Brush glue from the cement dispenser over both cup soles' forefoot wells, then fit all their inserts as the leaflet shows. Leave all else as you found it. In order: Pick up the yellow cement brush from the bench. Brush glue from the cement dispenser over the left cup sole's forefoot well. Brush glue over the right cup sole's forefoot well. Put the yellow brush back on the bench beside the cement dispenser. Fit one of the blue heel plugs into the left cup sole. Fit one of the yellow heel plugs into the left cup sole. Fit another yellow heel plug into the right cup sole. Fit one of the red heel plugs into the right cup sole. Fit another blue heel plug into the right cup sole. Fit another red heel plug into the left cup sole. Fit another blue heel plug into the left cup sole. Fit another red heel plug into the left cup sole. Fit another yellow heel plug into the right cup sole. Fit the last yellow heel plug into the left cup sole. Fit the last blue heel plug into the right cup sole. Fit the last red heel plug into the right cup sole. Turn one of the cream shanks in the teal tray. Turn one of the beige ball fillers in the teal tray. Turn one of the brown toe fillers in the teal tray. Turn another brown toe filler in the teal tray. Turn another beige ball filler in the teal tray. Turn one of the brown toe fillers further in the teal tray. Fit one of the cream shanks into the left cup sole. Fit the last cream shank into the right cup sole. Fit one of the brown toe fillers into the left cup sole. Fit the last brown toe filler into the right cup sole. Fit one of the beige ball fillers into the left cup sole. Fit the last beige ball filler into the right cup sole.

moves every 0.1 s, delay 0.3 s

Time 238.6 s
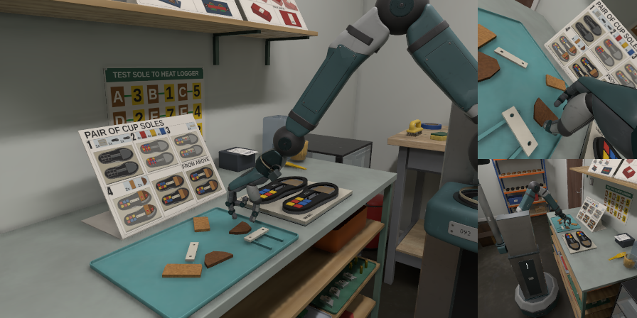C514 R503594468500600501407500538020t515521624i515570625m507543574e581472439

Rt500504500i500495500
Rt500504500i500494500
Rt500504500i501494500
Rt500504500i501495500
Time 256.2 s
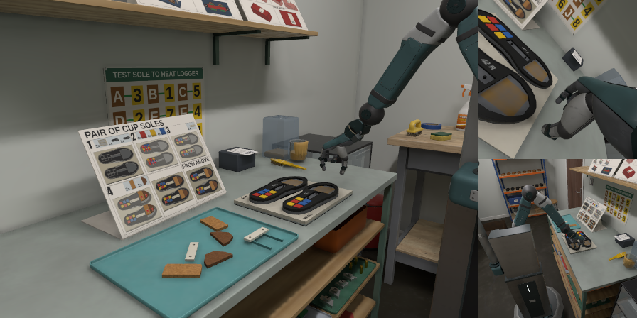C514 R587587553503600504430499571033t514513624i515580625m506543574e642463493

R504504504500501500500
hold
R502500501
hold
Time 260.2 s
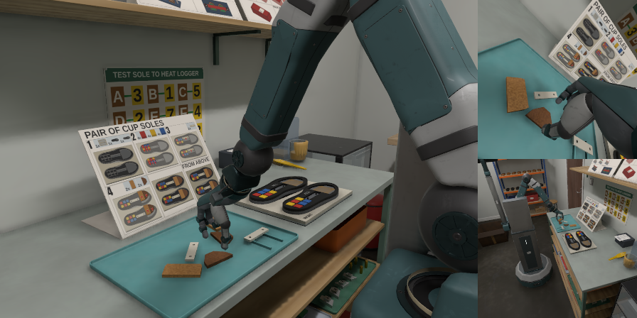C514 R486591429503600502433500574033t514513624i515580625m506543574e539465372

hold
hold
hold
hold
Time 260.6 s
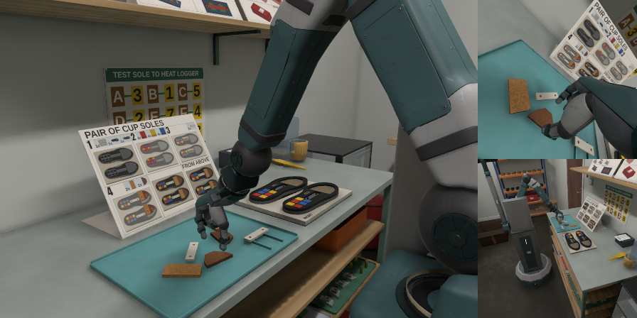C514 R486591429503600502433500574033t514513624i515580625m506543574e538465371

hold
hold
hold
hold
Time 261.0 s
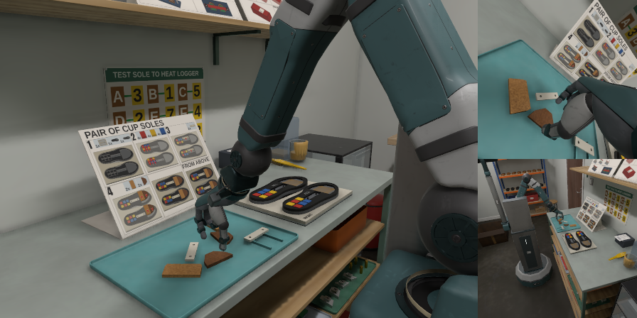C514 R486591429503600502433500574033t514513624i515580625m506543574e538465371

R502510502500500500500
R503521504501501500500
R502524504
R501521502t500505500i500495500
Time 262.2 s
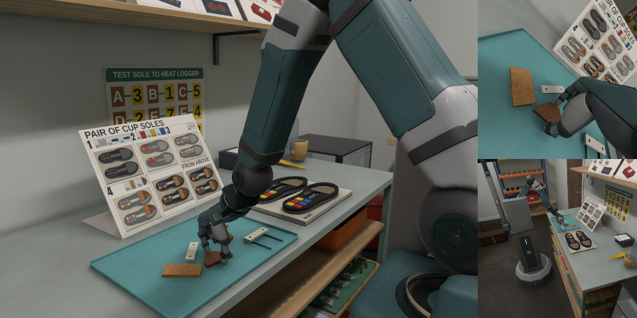C514 R487600430503600503434500575026t514518624i515574625m506543574e533470377

Rt501507499m500500497
Ri501494499m500500497
Rm500500497
R500501500500501500500m500500497
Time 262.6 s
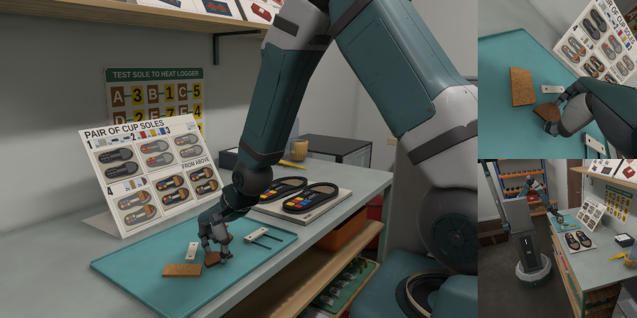C514 R487600430503600503434500575023t515519624i515572625m506543573e533470377

R501501501498505502500m500500497
R503501502496510505500m500500497
R505501502494516509500
R506501503493521512500m500501498
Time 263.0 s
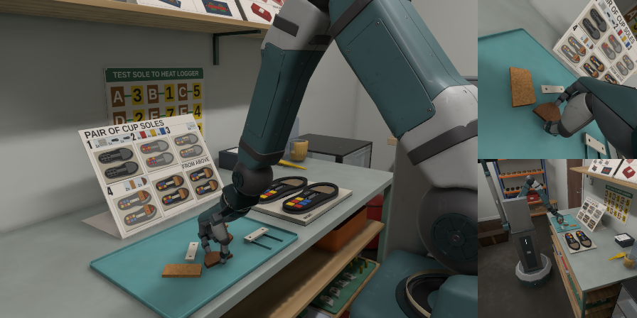C514 R487600430502600502435500576023t515519624i515572625m506543569e533470377

R507501503493523514500
R507501502494523515500
R507502502495523516500
R507502502496522518500
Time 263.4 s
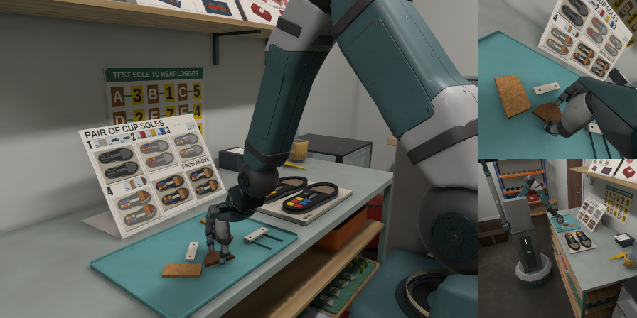C514 R488600431488599494455500589023t514520624i515572625m506544566e534470378

R507503501497521519500
R507503500498520520500
R506504500500518521500
R505504499501517521500
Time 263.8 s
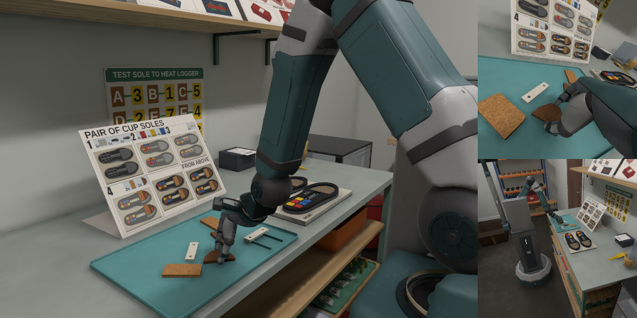C514 R490600432462593495485499599023t515520624i515572625m506544565e535471380

R504504499501513519500
R503503499501509515500
R502502499501505508500
hold
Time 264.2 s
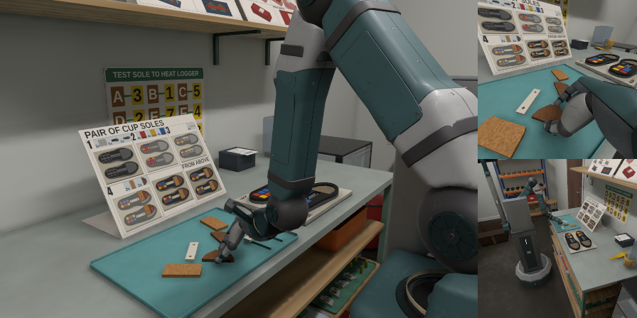C514 R491601432437578507511500599022t516520624i516572625m506544565e533475385

R501501500
hold
Rt499504500i500496500m500500499
R500501500t500501500i500499500
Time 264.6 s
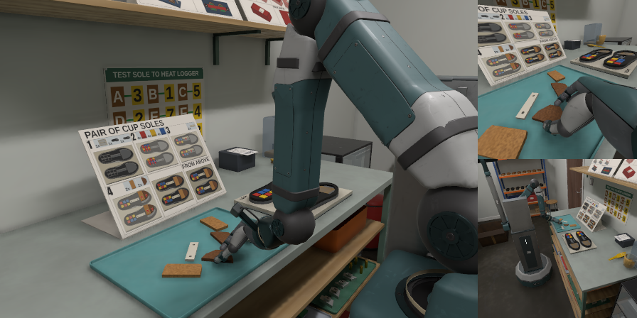C514 R491601432430571512517500599022t516520624i516572625m506544565e531478388

Rt500499500i500501500m500500501
Rt500497500i500503500m500500501
Rt500496500i500504500
hold
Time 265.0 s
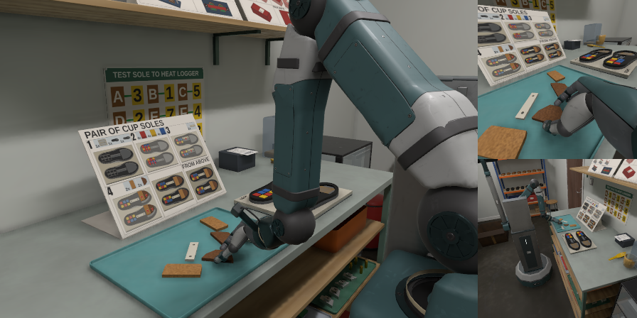C514 R491601432430571512517500599023t516520624i516572625m506544565e531478388

Ri500503500
Rt499498500
Ri500502500
hold
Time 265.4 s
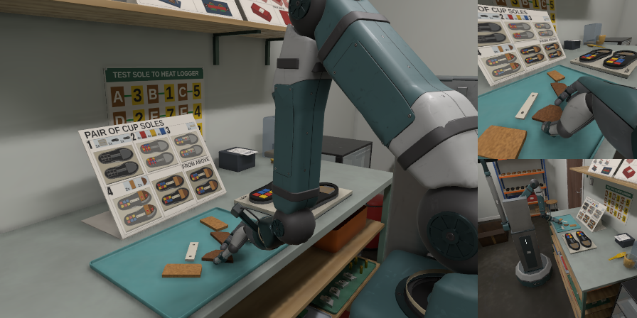C514 R491601432430571512517500599028t517516624i516575625m506544566e531479388

R500500500i499502500
R500494500t498499500
R500488500
R500485500t499500500m500500503
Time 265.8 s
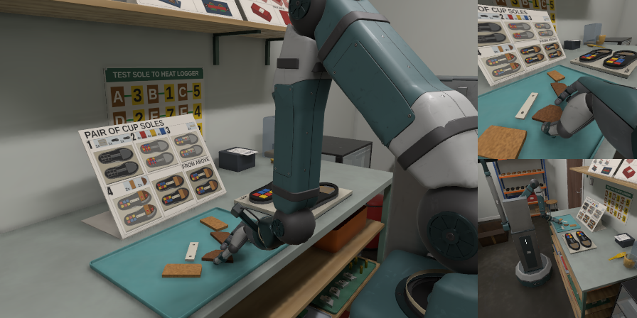C514 R491601432430571512517500599029t517516624i516576625m506544566e531479388

R500485500m500499505
R500491500i500501500m500500506
Rm500500505
hold
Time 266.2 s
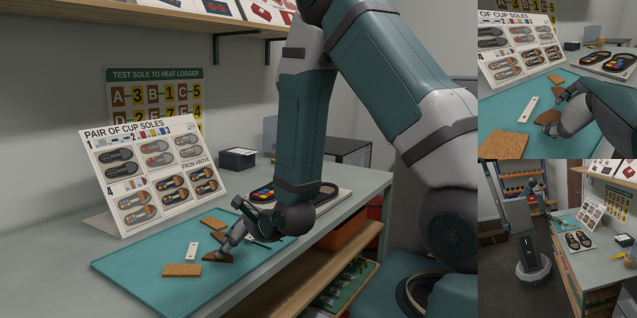C514 R491596432430571512517500599030t515515624i515577625m506544567e533475385

Rm500500502
hold
Rm500500501
hold
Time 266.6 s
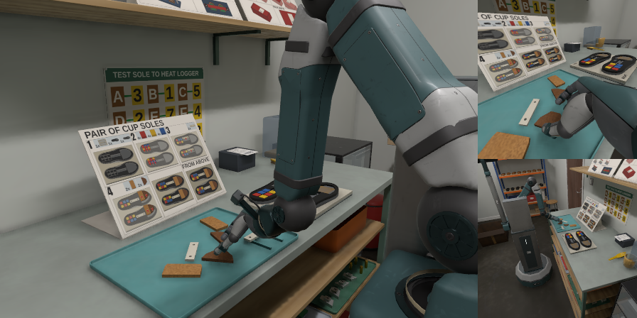C514 R491595432430571512517500599031t515515624i515578625m506544573e535473383

R499500499
hold
hold
hold
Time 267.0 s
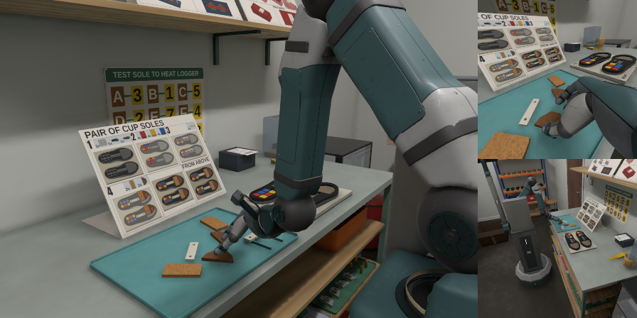C514 R491595432430571512517500599031t515515624i515578625m506544574e534473383

Rt500499501i500502501
Rt500493501i500509501
Rt500484501i500518501
Rt500478499i500522499
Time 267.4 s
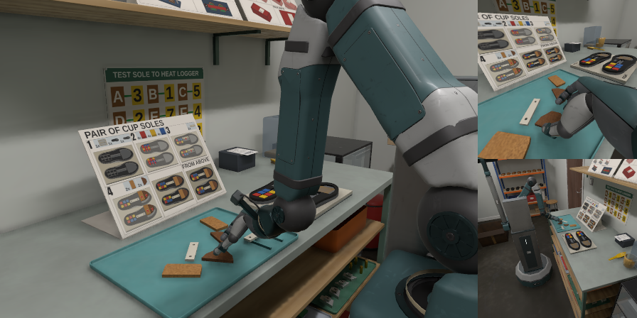C514 R491595431430571512516500599031t515515624i515578625m506544574e534473383

Rt500479498i500518498
hold
hold
hold
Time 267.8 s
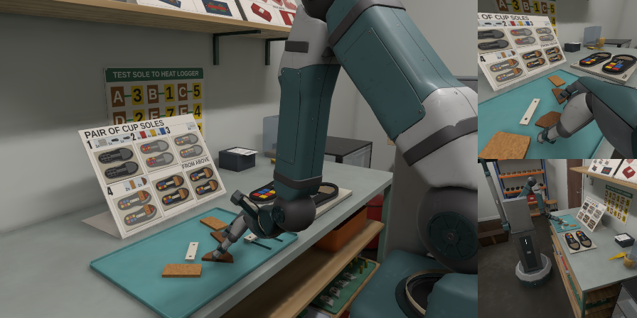C514 R491595431430571512516500599060t515497625i515600626m506544574e534473383

hold
hold
R497499497501495495500t500516501i500487501
R493499493503489488500t500517499
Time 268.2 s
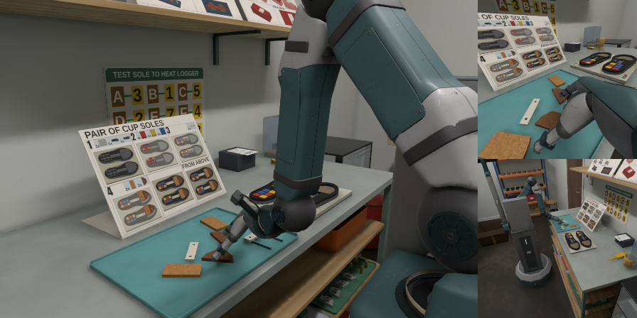C514 R491595431430571512517500599071t515488623i515604624m506544574e534473383

R488498488506481479500t500515497i500488499
R484498483507473473500t500510491i500490489
R480497481508467470500t501512484i501488482
R480498479509465470500t501511486i501490484
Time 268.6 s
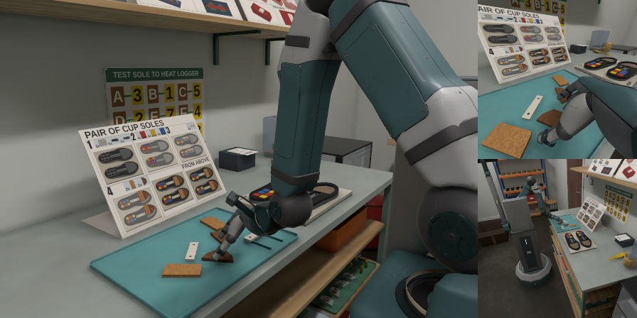C514 R490595429438578507506496600050t515502623i515591626m506544574e535472381

R480498479509464472500t501511491i502491492
R481499479508465474500t499501499i499501501
R485499483506472481500t500505499i500497499m500500497
R489500488504481487500i500496499m500500501
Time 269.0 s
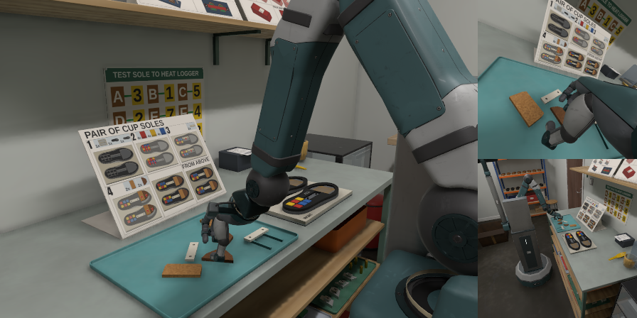C514 R484595421476597498457491590029t516516608i516577608m506544574e535467373

R493500494502490494500i501498499m500500501
R497500497t500499500i500499500
Rt500500499i500498499m500500498
Rt500497500i500499500m500500499
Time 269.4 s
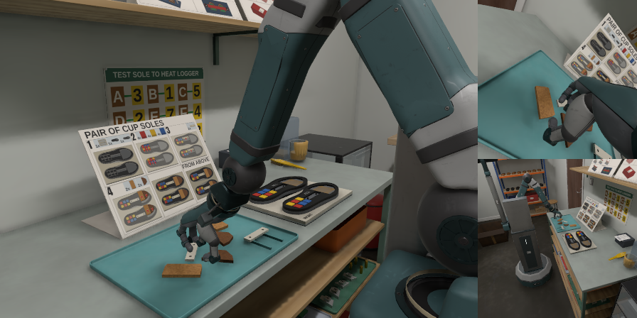C514 R480595416501600502426499568022t516521607i516573608m506544574e534466368

Rt500501499i500496499m500500498
Rt500501500i500499500m500500501
Rt500504499i500498499m500500499
Rt500500501i500500501m500500501 B493500500
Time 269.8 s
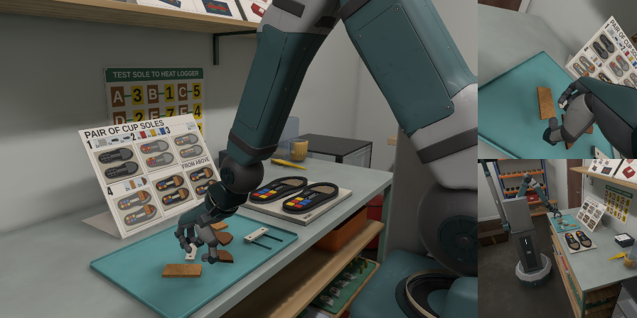C514 R479595415501600502426500567022t516520606i517572607m506544573e534466368

Rt501501501i500501501m500500501 B480500500
B465500500
B453500500
B444500500
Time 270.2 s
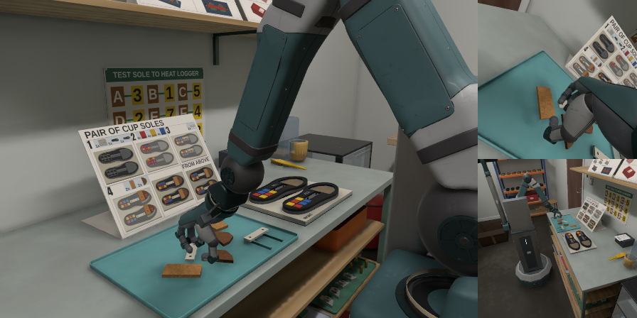C514 R480595416501600502426499567019t516523606i517570607m506544573e534466368

B439500501
B438500501
B440500500
B445500500
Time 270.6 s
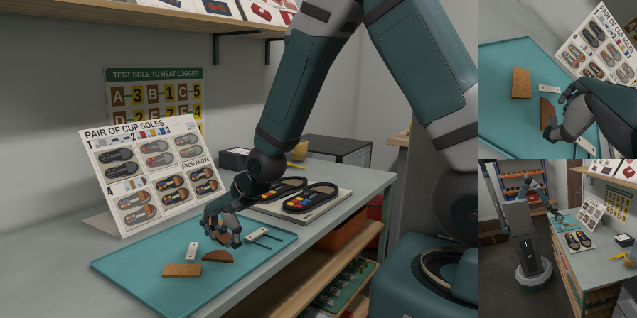C514 R495595435501600502426499567019t517523607i517571608m506544574e549466388

B454500500
B466500500
B481500500
hold
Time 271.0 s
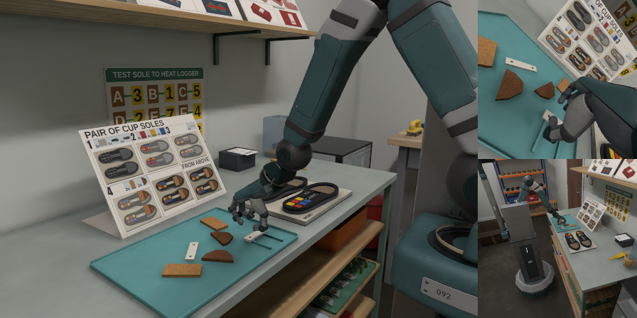C514 R508595452501600502426499567019t517523607i517571608m506544574e561466402

hold
hold
hold
hold
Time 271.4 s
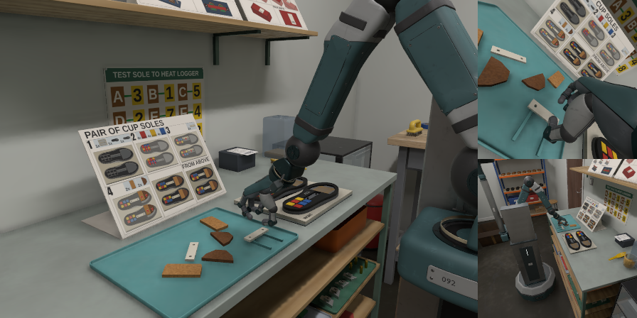C514 R512595457501600502426499567019t517523607i517571608m506544574e567466410

hold
hold
R500500500
hold
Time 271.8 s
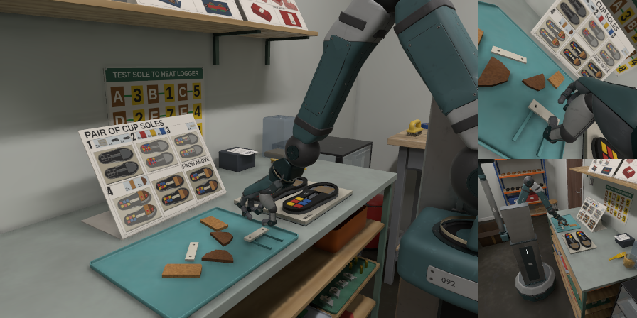C514 R512595457501600502426499567019t517523607i517571608m506544574e567466410

hold
R500508499
R499518497500499499500
R499522497
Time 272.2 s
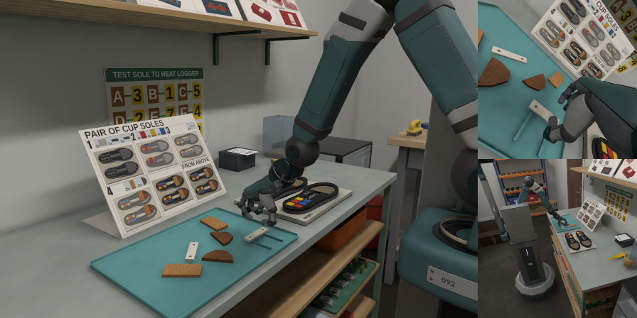C514 R512595457501600502426499567019t517523607i517571608m506544574e567466410

R499519499t500503500i500496500
R500512500t500512500i501488500
hold
R500501500t500503499i500499499
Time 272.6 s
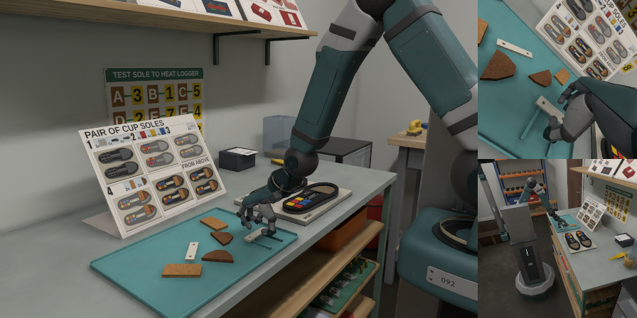C514 R512602456502600502425500566019t517523607i517571608m506544574e563469413

Ri500500498m500500498
R500500500500500500500i500499498m500500497
R500500500t500501499i500497499m500500497
Ri500497499m500500497
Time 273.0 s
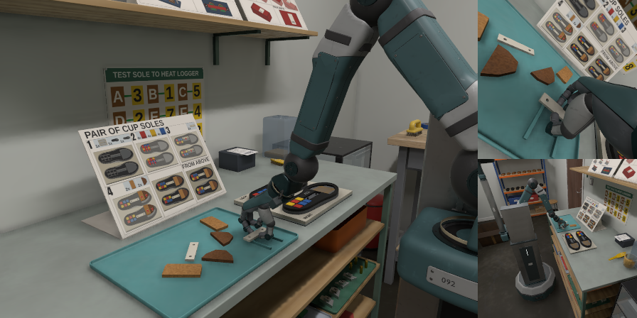C514 R512604456502600502425500566008t517531607i518564608m506544574e561471415

Rt501503499m500500497
Rt501503499i501497499m500500497
Rm500500497
R500496500m500500497
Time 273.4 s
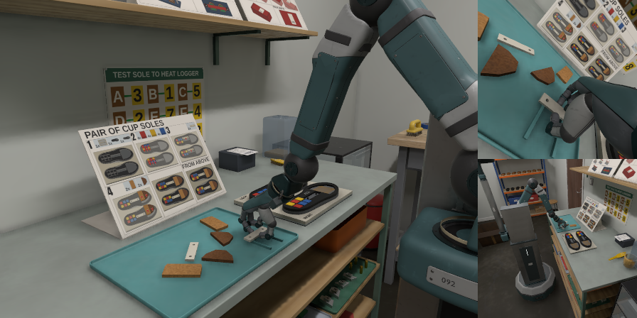C514 R512604456502600502425500566008t517530606i518563607m506544570e561471415

R500490500i500497499m500500497
R498481500m500501498
R495475500i500496499
R479480499499498501500
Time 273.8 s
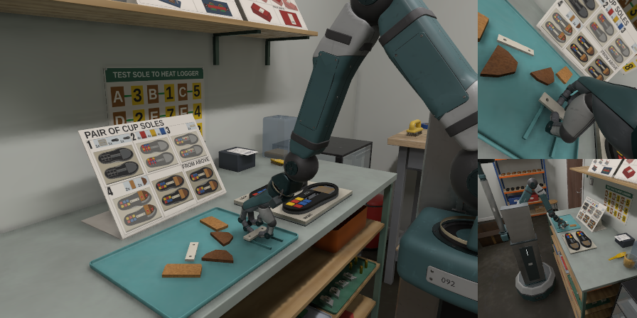C514 R512603456502600502425500566007t518531606i518562607m506544566e561470414

R459490499499496501500
R444498498498495501500
R438500498498495502500
R438500497498496502500
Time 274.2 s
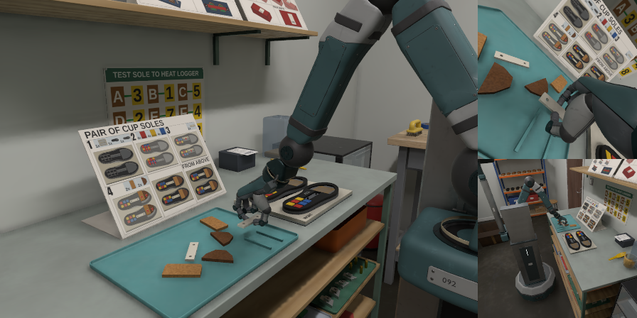C514 R506595456501600501424500565007t518531606i518562607m506545565e565466410

R441501497498496502500
R453501497498498502500
R467500497499499502500
R483500498
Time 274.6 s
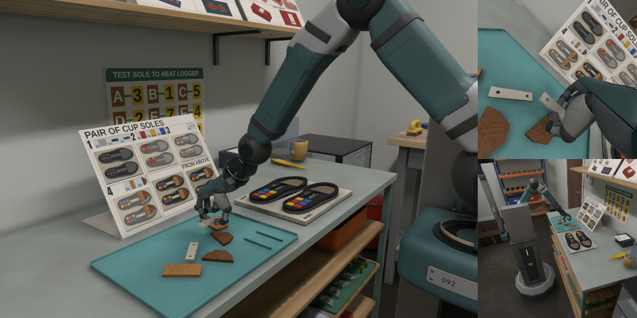C514 R481595455499600498419501559007t518531606i518562607m506545565e554473411

R494500499
hold
hold
hold
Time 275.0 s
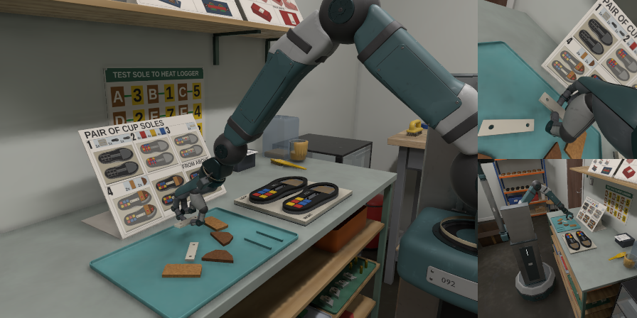C514 R469595455498600496418500558007t518531606i518562607m506545565e547478411

hold
hold
B498500500
B491500499
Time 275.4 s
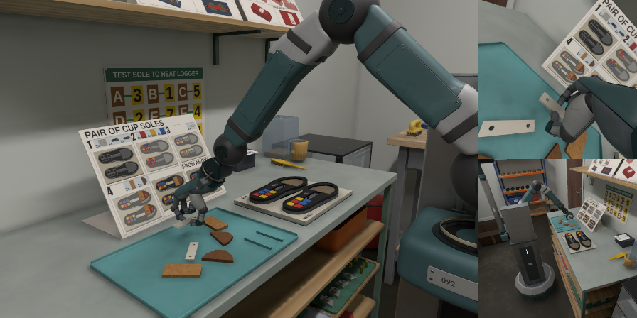C514 R469595455497600496418500558007t518531606i518562607m506545565e547478411

B480500498
B468500497
B457500497
B448500496
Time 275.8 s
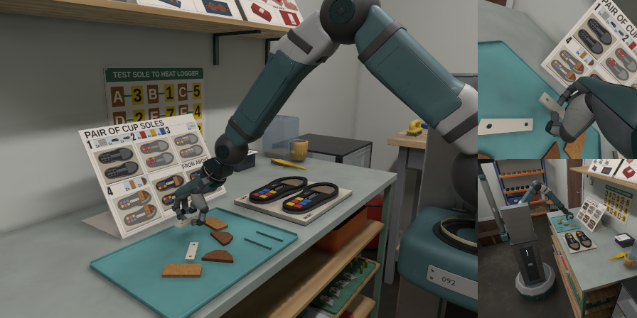C514 R471595456497600497418500558007t518531606i518562607m506545565e548478412

B441500495
B436500494
B433500494
B432501494
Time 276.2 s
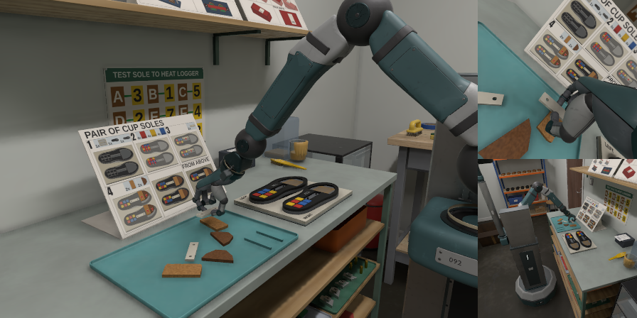C514 R483595473497600497419500559007t518531606i518562607m506545565e559478426

B434501494
B438500496
B444500497
Rt499502499 B453500496
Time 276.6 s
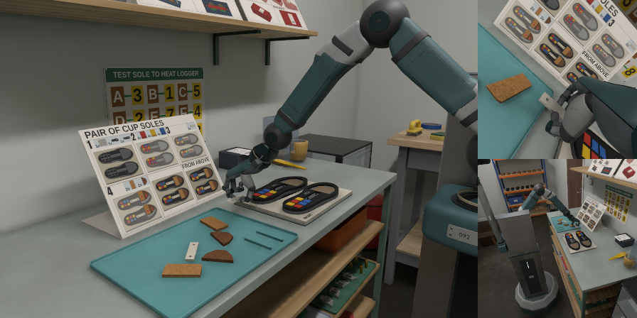C514 R502595497497600496420500560007t518531606i518562607m506545565e576478448

B462500496
B473500498
B485500499
hold
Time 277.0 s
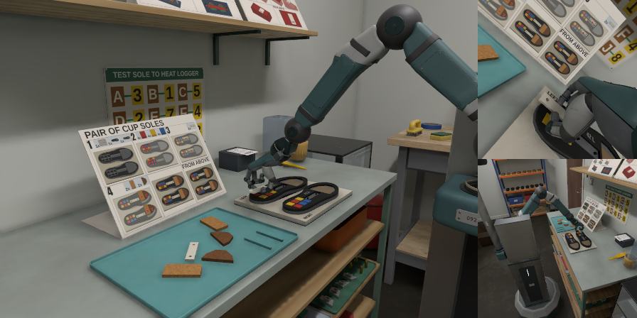C514 R517595515497600496421500561007t518531606i518562607m506545565e592478467

hold
hold
hold
hold
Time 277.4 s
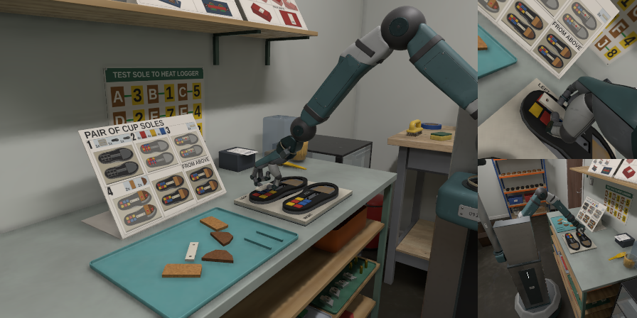C514 R521595520497600496421500561007t517531606i518562608m506545565e597478473

hold
hold
hold
hold
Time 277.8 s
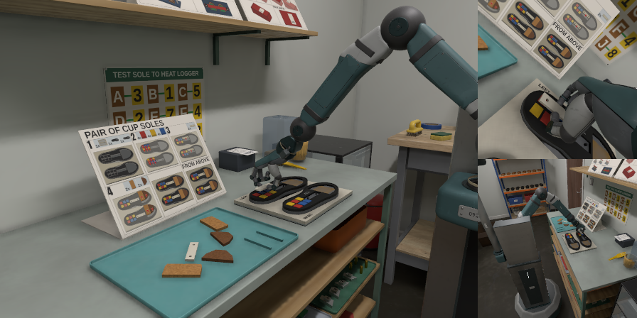C514 R521595520497600497421500561007t517531606i518562608m506545565e597478473

R508498508501501500500
R517497518501503499500
R527495529502504498500
R532495534502505498500
